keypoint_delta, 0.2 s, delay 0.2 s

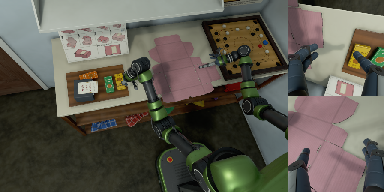R 537 1081 705, -54 77 35, 67 14 73, 126, tips 0 -75 146, 12 74 147, -12 74 147. L 31 1041 506, 18 97 18, -94 22 -27, 86, tips 0 52 145, 12 -51 147, -12 -51 147. Base. Camera 1900, 8 93 37, 100 -9 0

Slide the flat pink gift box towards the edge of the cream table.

R500500500500500499500500499t500500500i500500500m500500500 L604535591504498503496500499t500498500i500502500m500502500 B500500500
